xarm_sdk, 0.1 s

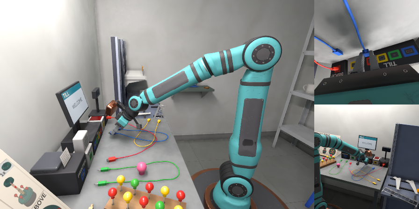R 551 -428 804, 53 -35 -77, 55 84 0, 16. Camera 703 370 1249, -43 -83 -34, -89 45 3
arm.set_servo_cartesian([551.3, -428.2, 804.0, -179.8, 39.5, 147.0])
arm.set_gripper_position(126)

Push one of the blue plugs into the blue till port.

arm.set_servo_cartesian([568.9, -379.3, 830.8, -179.9, 39.4, 152.5])
arm.set_gripper_position(2)
